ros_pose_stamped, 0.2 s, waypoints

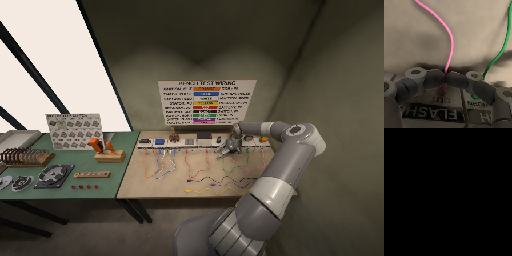R 582 -301 39, 5 1 -100, 10 100 2, 0, tips 0 -17 159, 30 106 170, 0 7 158, -30 106 171. Base. Camera 21 137 906, 71 -17 -68, -23 -97 0
pose: {position: {x: 0.5820, y: -0.3013, z: 0.0389}, orientation: {x: 0.048, y: 0.998, z: 0.008, w: 0.025}}
gripper: {position: 0.0004}
thumb: {thumb_x: 0.0000, thumb_y: -0.0167, thumb_z: 0.1588}
index: {index_x: 0.0303, index_y: 0.1057, index_z: 0.1704}
middle: {middle_x: 0.0000, middle_y: 0.0070, middle_z: 0.1582}
ring: {ring_x: -0.0303, ring_y: 0.1063, ring_z: 0.1705}
base: {forward: 0.0000, left: 0.0000, turn_left: 0.000}

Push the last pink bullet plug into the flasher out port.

pose: {position: {x: 0.5821, y: -0.3017, z: 0.0421}, orientation: {x: 0.050, y: 0.998, z: 0.009, w: 0.025}}
gripper: {position: 0.0422}
thumb: {thumb_x: 0.0000, thumb_y: -0.0367, thumb_z: 0.1588}
index: {index_x: 0.0303, index_y: 0.1247, index_z: 0.1574}
middle: {middle_x: 0.0000, middle_y: 0.0330, middle_z: 0.1592}
ring: {ring_x: -0.0303, ring_y: 0.1223, ring_z: 0.1595}
